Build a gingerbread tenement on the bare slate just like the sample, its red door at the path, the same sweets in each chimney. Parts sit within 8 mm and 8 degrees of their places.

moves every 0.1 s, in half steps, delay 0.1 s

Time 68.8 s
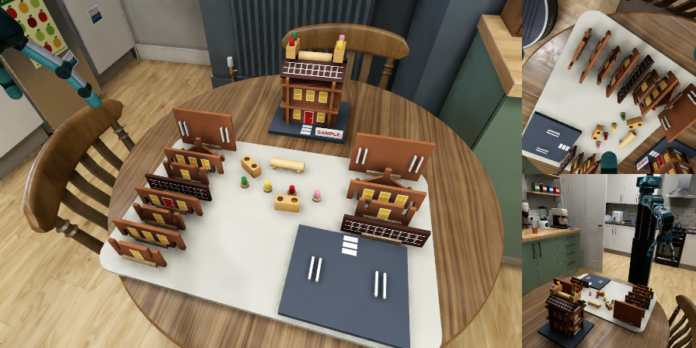C548 R416561341500600500524500597148t500416653i573542653m427542653e433483296

hold
R500502500
R505512502502504499500
R510532505502512499500
R517552506504520499500
R524570506506526498500e519576488
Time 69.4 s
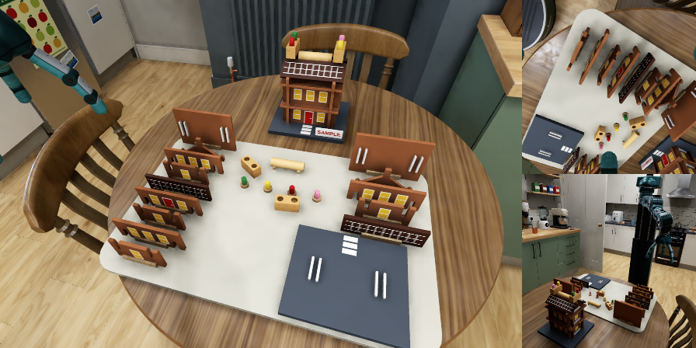C548 R417566341500600501530499595148t500416653i573542653m427542653e434486296

R529582504506532498500e525590480
R532594494506536498500e528606472
R534596487506540498500
R535592478504540499500
R534586472504540499500
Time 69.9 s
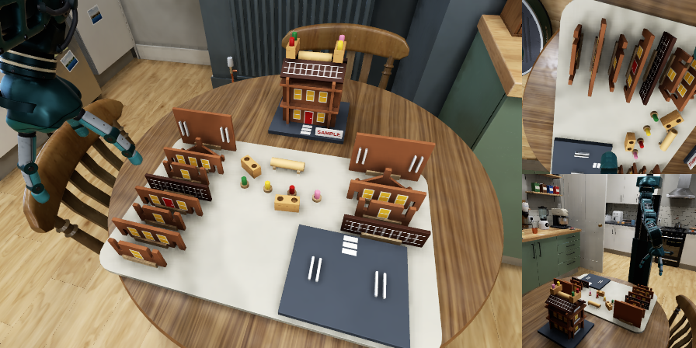C548 R425588340504600505558494581148t500416653i573542653m427542653e440509290

R528576468504536500500
R523564466503532501500
R518548470501526502500
R513532478501518502500
R506516487500510500500
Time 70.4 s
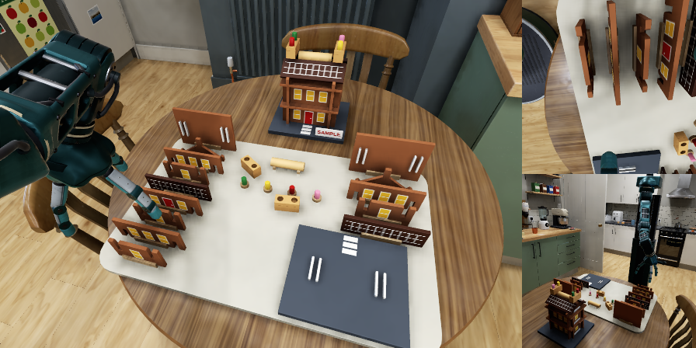C548 R432606332505600505579494561148t500416653i573542653m427542653e447531276

R502506495
hold
hold
hold
B505500501
B518500505
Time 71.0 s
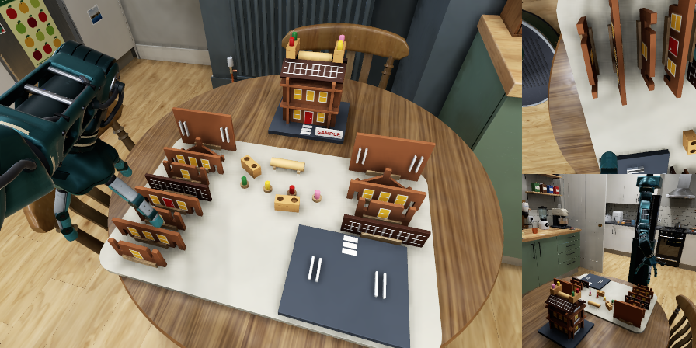C548 R432606331505600504580493559148t500416653i573542653m427542653e447532275

B533500509
B546501513
B555501515
B559501515
B557501514
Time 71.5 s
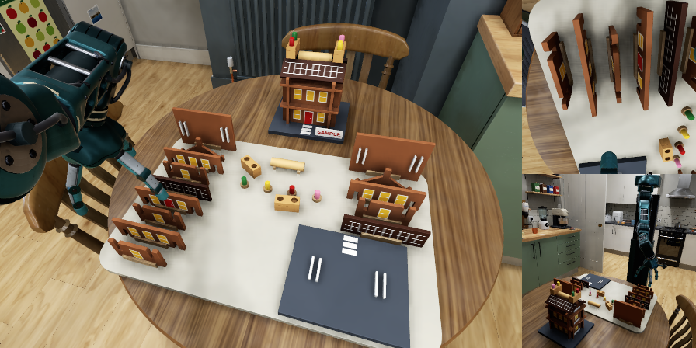C548 R432606351505600505578493562148t500416653i573542653m427542653e449532298

B549501513
B537500509
B522500504
hold
hold
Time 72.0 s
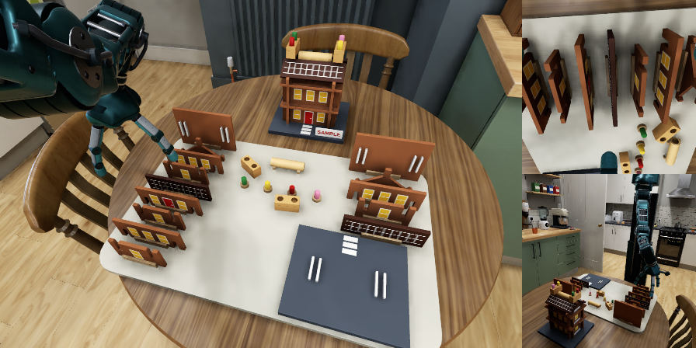C548 R431607370505600504576494565148t500416653i573542653m427542653e450531315

hold
hold
hold
hold
R502494499500502500500t500505500i496498500m504498500
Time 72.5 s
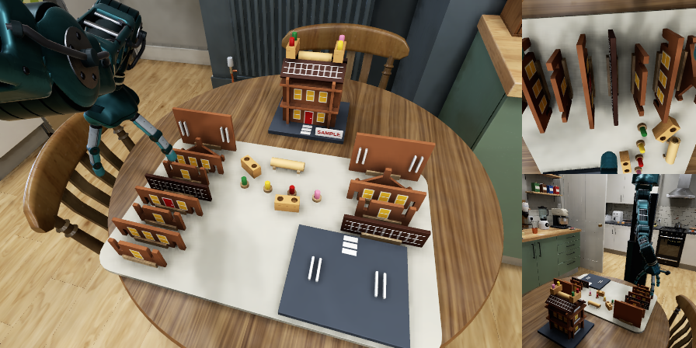C548 R431606369505600505576493565148t500416653i573542653m427542653e450532314

R504486493500504500500t500511500i491495500m509495500
R510492478500512500500t500511500i490494500m510494500
R515504466500520500500t500509500i491495500m509495500
R521520452499528502500t500506500i491495500m509495500
R521532446497532505500t500505500i491495500m509495500
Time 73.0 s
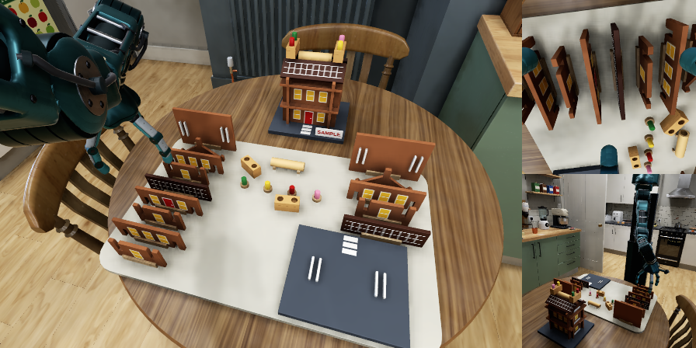C548 R433605366505600504581493559127t500428653i562536653m438536653e451537309

R521542437497534505500t500505500i491495500m509495500
R517544437497534505500t500507500i491495500m509495500
R512546442497532505500t500508500i490494500m510495500
R509546453497526503500t500508500i490494500m510494500
R505542469499518502500t500508500i490494500m510494500
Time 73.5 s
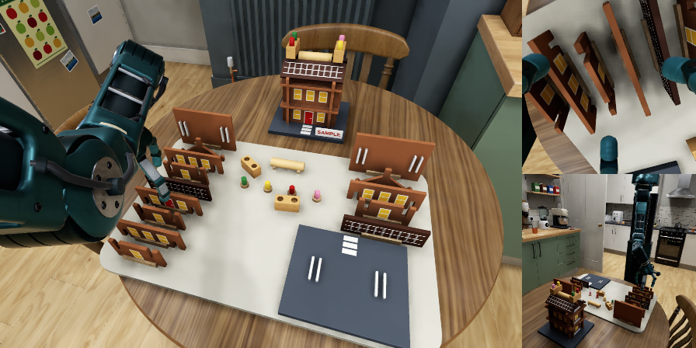C548 R437616349501600501595499530096t500439653i547527653m453527653e456551288

R503536482499510502500t500508500i490494500m510494500
R502522493t500508500i490494500m510494500
Rt500508500i489494500m511494500
Rt500511500i489494500m511494500
Rt500512500i489493500m511493500
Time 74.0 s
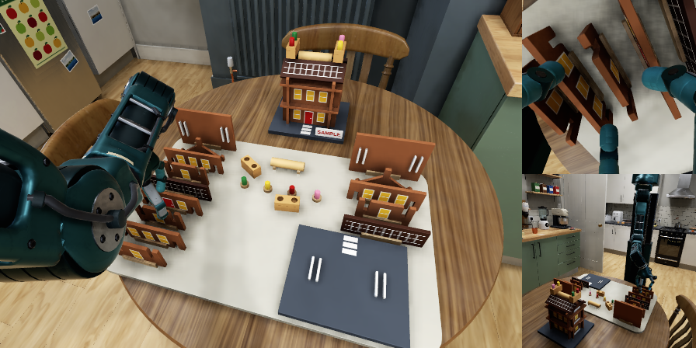C548 R438623346500600500597500524068t500451653i534519653m466519653e457552285

Rt500513500i489493500m511493500
Rt500513499i495497499m506497499
Rt500513499i494497499m506497499
Rt500513500
Rt500505498i490494496m510494496
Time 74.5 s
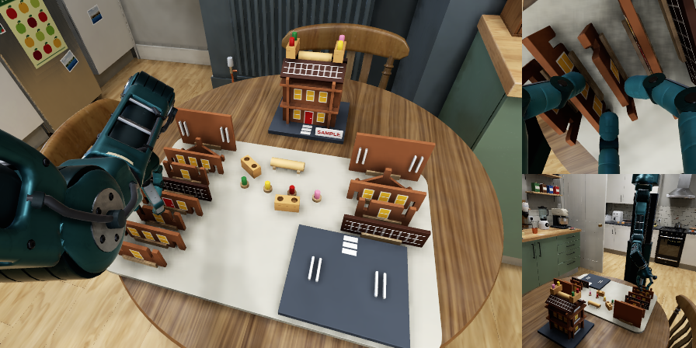C548 R438623346500600500597500524035t500470652i521512652m479512652e457552286

Rt500501500i499500500m501500500
Rt500502500i501500501m499500501
Rt500512496i490494495m510494495
Rt500502501i501501501m499501501
Rt500504498i493496497m507496497
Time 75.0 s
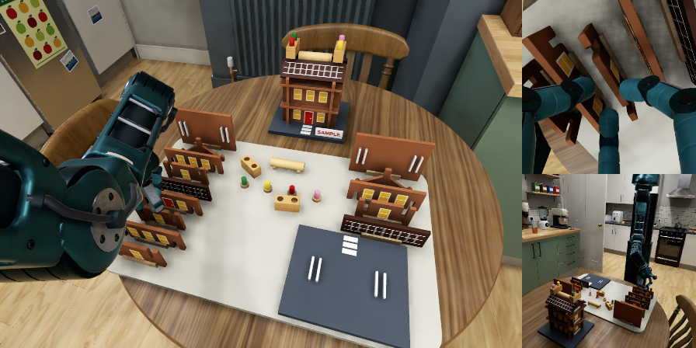C548 R438622346500600500597500524020t500480651i515509651m485509651e457552286

Rt500496502i507504503m493504503
Rt500498501
hold
Rt500499501
hold
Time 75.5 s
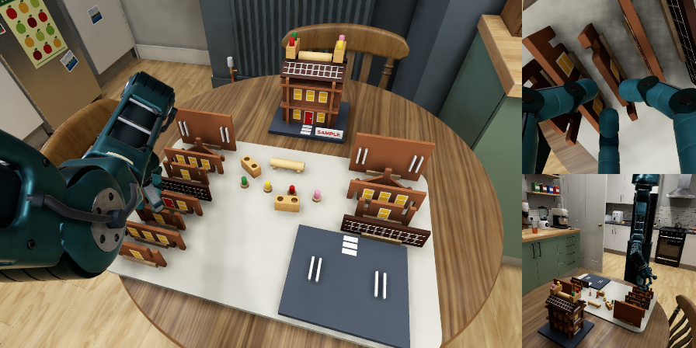C548 R438622346500600500597500524024t500480652i517510652m483510652e457552286

R499512498
R499524496500502500500
R501532496
R502532499t500502500i499499500m501499500
R501528502t500505500i496498500m504498500
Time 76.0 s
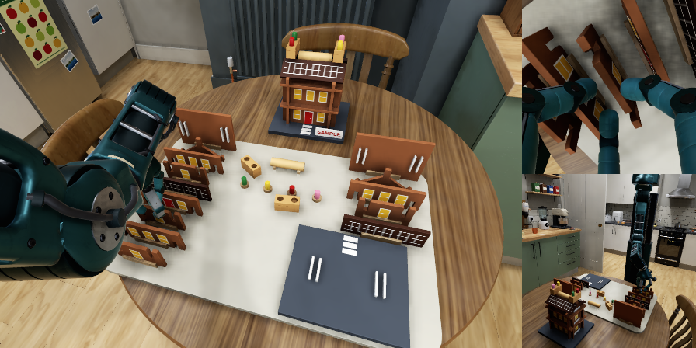C548 R438627345500600499597500523025t500479652i518510652m482510652e457551286

R500524500t500505500
R500514500t500505500i496498500m504498500
Rt500505500i496498500m504498500
R500500500t500505500i496498500m504498500
Rt500503500i501500500m504498500
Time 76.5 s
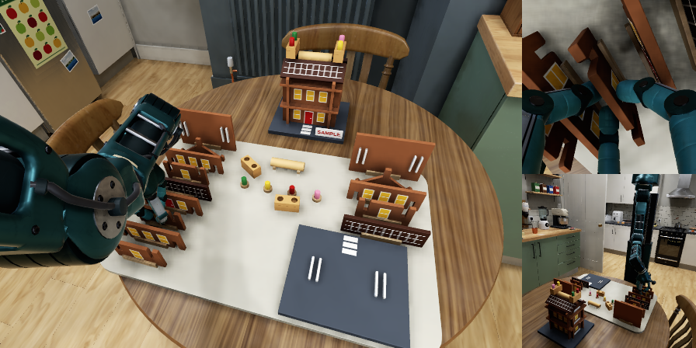C548 R438632345500600500597500523014t500486653i514508652m487508652e457551288

Rt500499500m504498500
Rm505497500
Ri499500500m505497500
Rm505497500
Rt500505498i494496497m506496496
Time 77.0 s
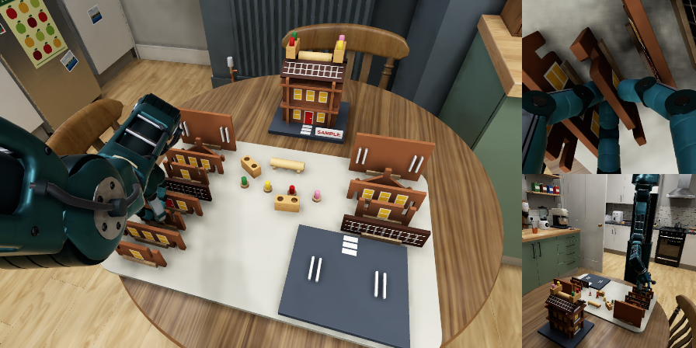C548 R438632345500600500597500523011t500486653i515509653m492505653e457551288

Rt500518490i478487485m521488483
Rt500529481i465480471m533481468
Rt500528479i462478465m536479462
R500498500m535480463
R500488500m535480464
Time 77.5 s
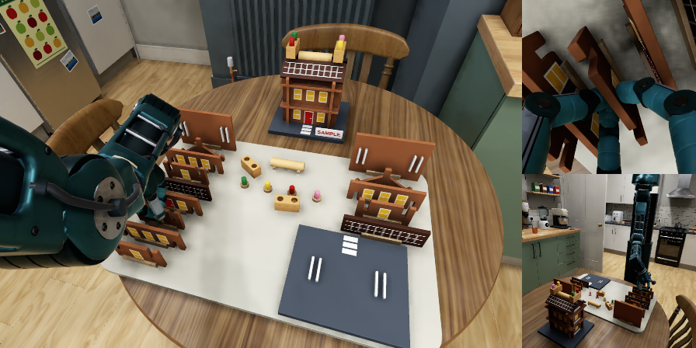C548 R438632345500600500597500523001t500494649i513508651m495503651e457551288

R500476500t500525481
R508470498501504498500
R517470493501510498500
R539476484501520498500
R564482475503530495500
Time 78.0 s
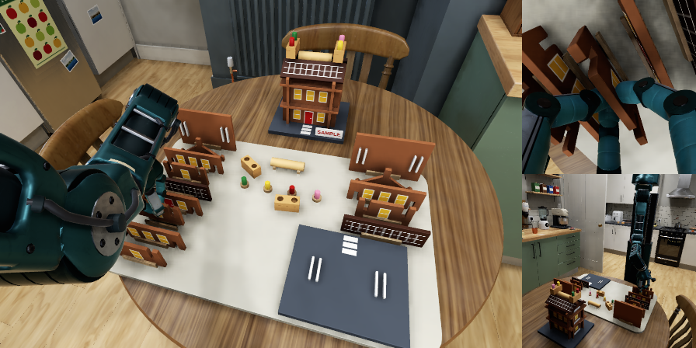C548 R440626345501600500598499520001t500494649i513508651m495503651e457552284

R586488466504542493500
R599490462505550490500
R605492461507558488500
R607494460508562485500
R605498461508566485500
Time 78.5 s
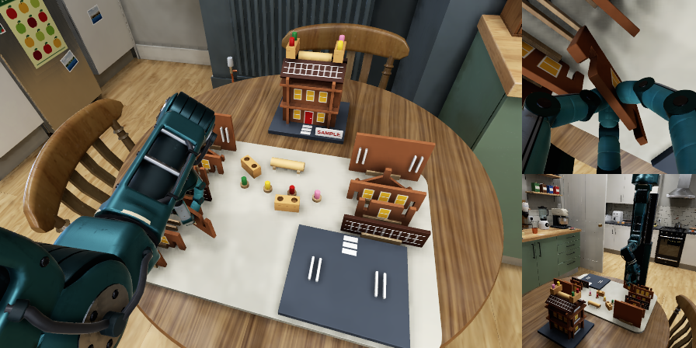C548 R462623336508600503598493481001t500494649i513508651m495503651e460557267

R605498461506568486500
R607500460507570488500
R608500462508568485500
R608500462508566485500
R606500462506564486500
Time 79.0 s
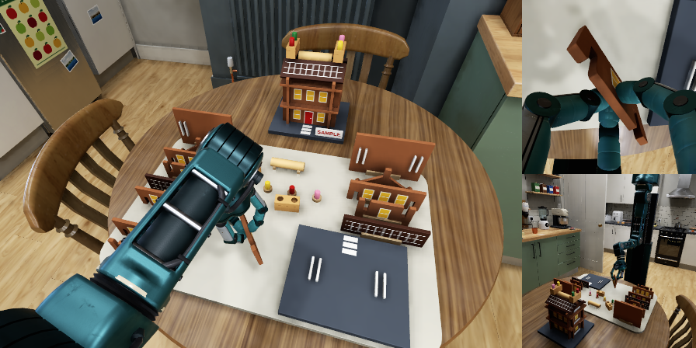C548 R490622326520598501569487428001t500494649i513508651m495503651e459558255

R598502465507556488500
R587504470505548488500
R564508477503538491500
R544510487502528493500
R521510494501516496500
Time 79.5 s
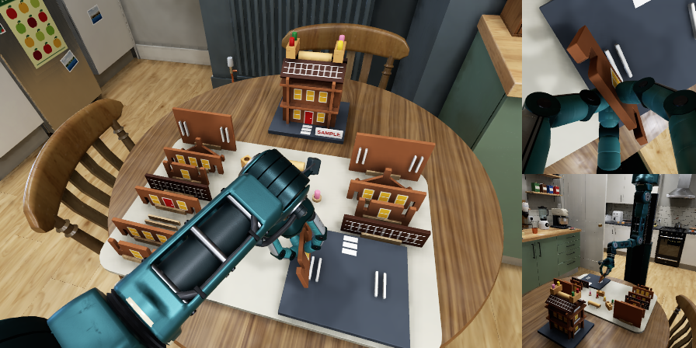C548 R514623317528596494524487404001t500494649i513508651m495503651e459558255

R508504500501506496500
hold
hold
R500510500496500501500
R498518501495502504500
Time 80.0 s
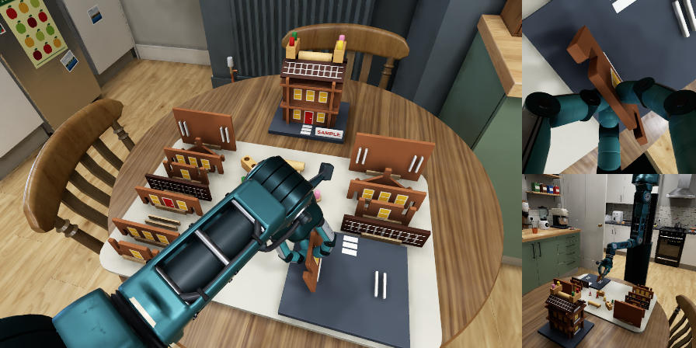C548 R516624316529595493520486403001t500494649i513508651m495503651e459558255

R497520503
R496516501499500504500
R504508499503500516500
R515502495509500529500
R521502494511500536500i463479467
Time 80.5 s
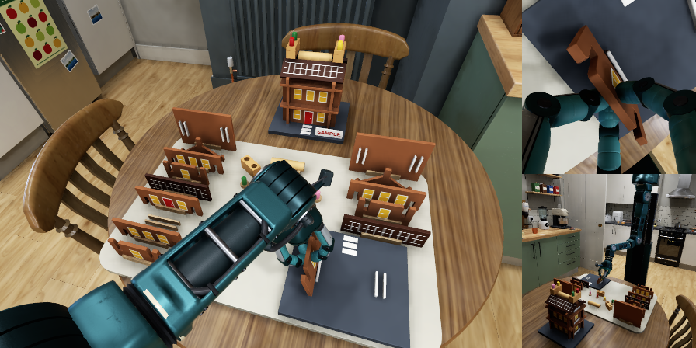C548 R516628316524597491520486403001t500494649i513508651m495503651e461558257

R521504494510500535500
R514502498506500521500
R506500498
hold
R500498500500500500500
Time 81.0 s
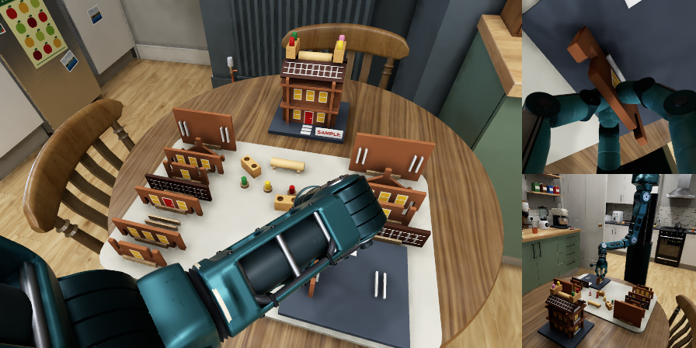C548 R519629315501600498522497402001t500494649i513508651m495503651e469557262

R500500500
hold
hold
hold
Rt500522484i466480471m532482469
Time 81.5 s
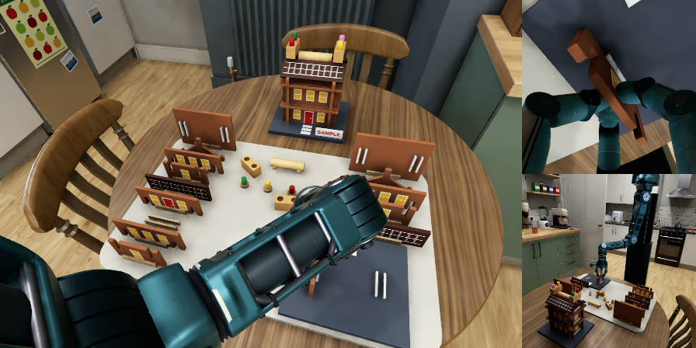C548 R519629315501600498522497402001t500494649i513508651m495503651e470557262

Rt500509493i478488486m517490485
Rt500493501i496498498m496502498
Rt500487503i503502501m488507501
Rt500487504i504502501m487507502
Rt500490503m488507503
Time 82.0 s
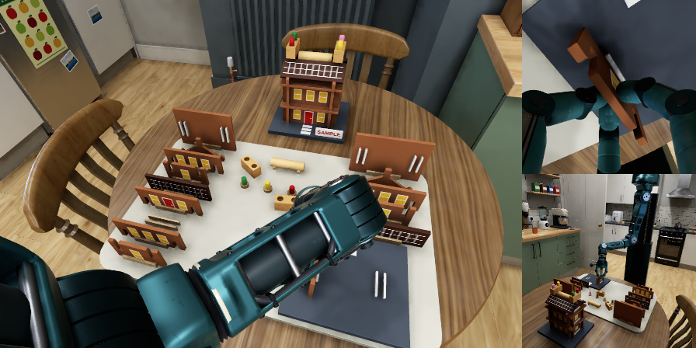C548 R519629315501600498522497402009t500488650i514508652m491505650e470557262

R500492500t500496501i503502501m494504502
R500480500t500499500m499501500
R498470501499498498500
R494470500499492496500m501499500
R484476501497482490500
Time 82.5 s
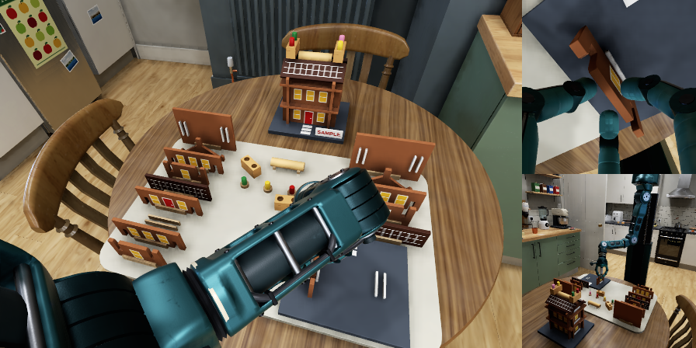C548 R519624315502600497523497403026t500479653i518510653m481511652e468557261

R470484503493468483500
R456490507491454476500
R446496508491444469500
R442498507491438469500
R443498504491434469500
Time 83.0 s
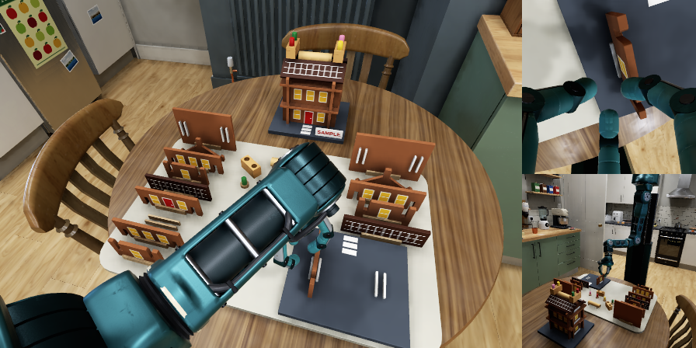C548 R509621317524597496555483418025t500479653i518511653m482511653e459558255

R447500505491432469500
R449500505491432471500
R453500503492432473500
R455502503492432473500
R457502502493432475500
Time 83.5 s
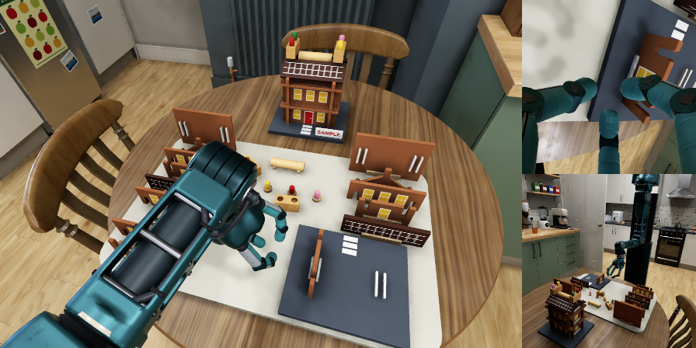C548 R498621318546588509583461459025t500479653i518511653m482511653e454558248

R459502502493430475500
R459500502493430475500
R461500501491430478500
R463500501490430480500
R463500503492430479500
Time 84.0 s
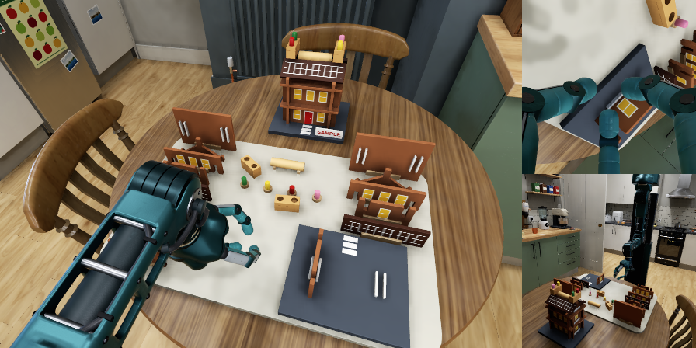C548 R487621319552578535579441516025t500479653i518511653m482511653e453557239

R463502503490430480500
R465502502490430480500
R465500502490430480500
R465500502488428481500
R466500506486428481500
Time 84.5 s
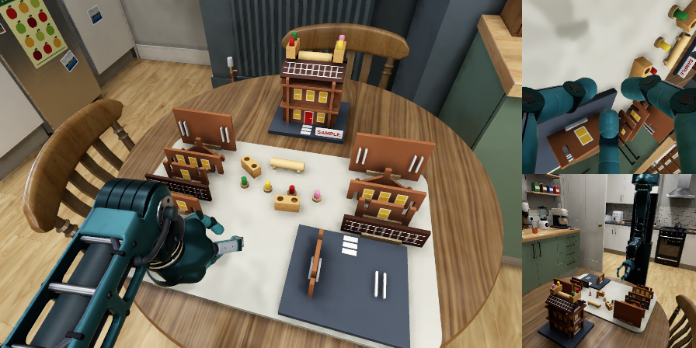C548 R477621320536574557541433561025t500479653i518511653m482511653e455556234

R466500506486430481500
R464500506486430481500
R464500506484430482500
R464500506484430482500
R462500507482430482500
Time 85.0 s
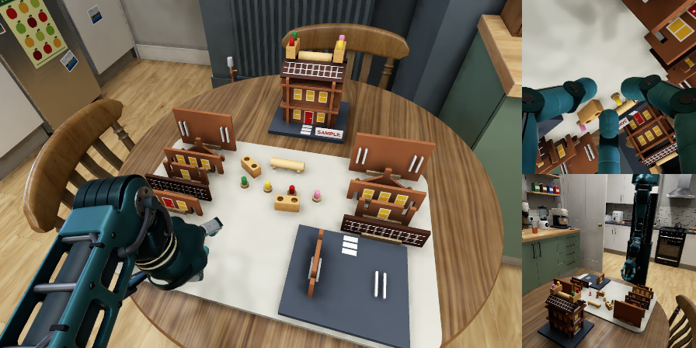C548 R467621322510578562483440578025t500479653i518511653m482511653e457556234

R460500506482430480500
R459498508480430481500
R459500508479430479500
R457500509477432480500
R452500508477434480500
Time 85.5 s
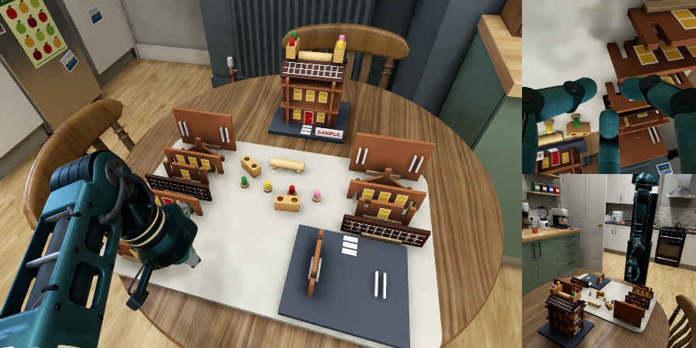C548 R456621323489588546429460558025t500479653i518511653m482511653e459557241

R448500509477434478500
R447502510477434478500
R443502511474434476500
R443502511474438476500
R445502510477446478500
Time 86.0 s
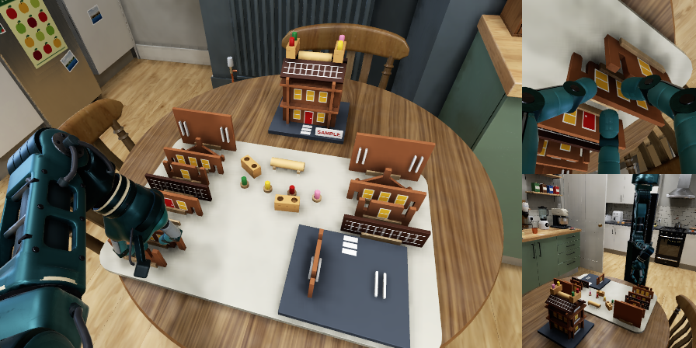C548 R443621325488598518402486512025t500479653i518511653m482511653e457558255

R452504508482456482500
R466506506485468486500
R480504502491480490500
R492502500
hold
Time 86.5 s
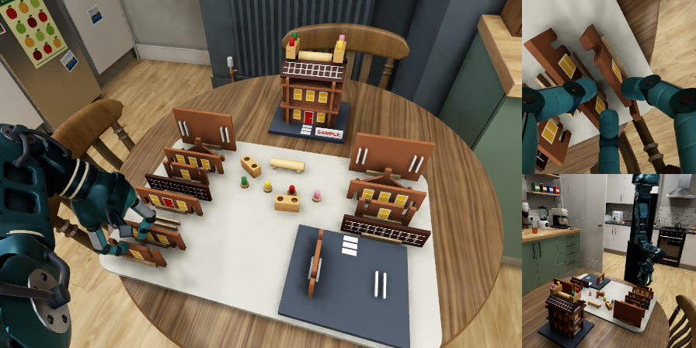C548 R433623326501600500403501477025t500479653i518511653m482511653e449557266

hold
hold
R501510502501500502500
R499522504
R499530504
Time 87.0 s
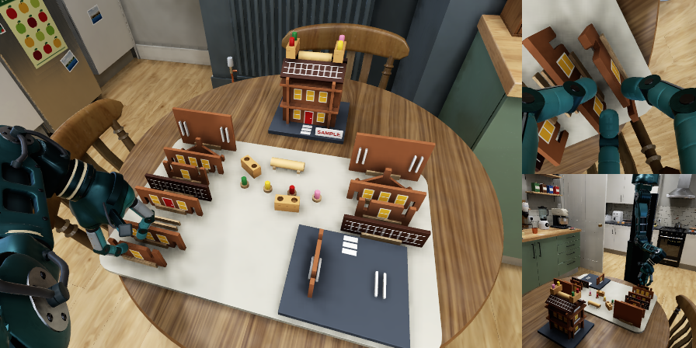C548 R432624326500600500403500476025t500479653i518511653m482511653e449557266

R501532502t500503500i497498500m503498500
R500528500t500505500i495497500m505497500
R500522500t500505500
R500514500t500505500i495497500m505497500
Rt500505500i495497500m505497500
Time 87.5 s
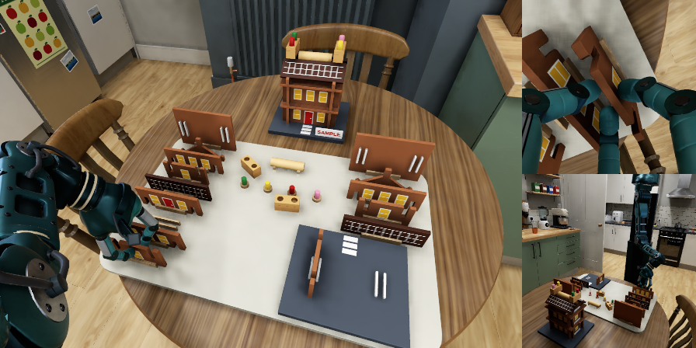C548 R432631326500600500403500476017t500483653i515508653m485508653e448556268

Rt500505500i499499500m505497500
Rt500500499m506497499
Rm506496499
Rt500498500m506496499
Rt500507497i489494494m509495494
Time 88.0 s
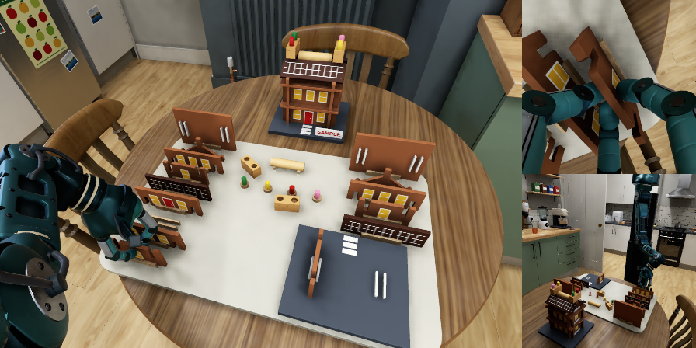C548 R432631327500600500403500476011t500486652i514508654m490506653e448556268

Rt500520490i473484482m524486481
Rt500530480i462478466m535480465
Rt500527480i459476461m536479462
Rt500525481m535480463
Rt500524482m535480464
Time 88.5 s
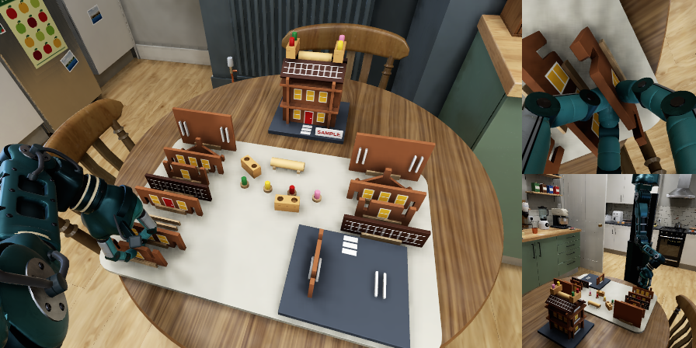C548 R432632326500600500403500476001t500494649i513508653m495503651e448556268

R500496500
R500486500
R502474499
R510466499
R524462497
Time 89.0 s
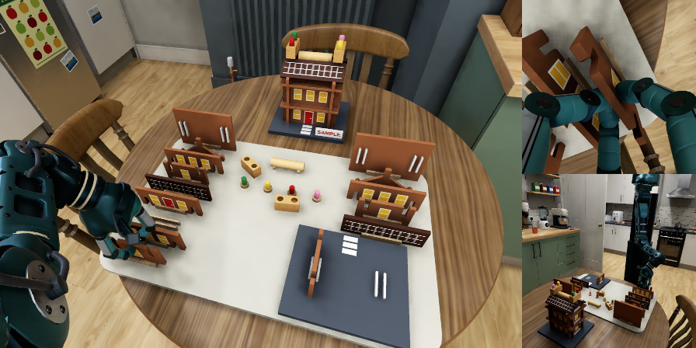C548 R432629326500600500403500476001t500494649i513508653m495503651e449556267

R546462493
R567462488501504502500
R583464484509524510500
R590468482520544519500
R589472482526556524500
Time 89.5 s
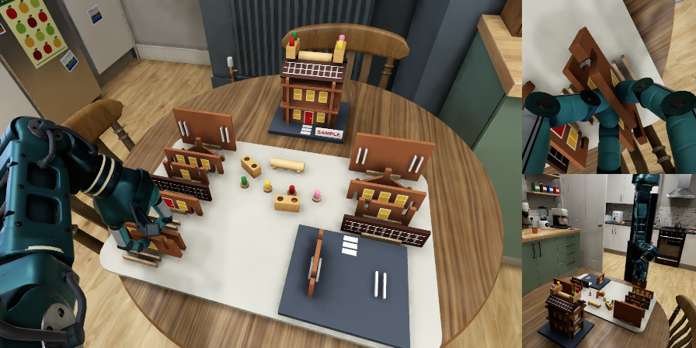C548 R446619324497600503402497483001t500494649i513507653m495503651e455558259

R583476484526562524500
R576480484525564522500
R571482485525564520500
R569484486525566520500
R567486486525566520500
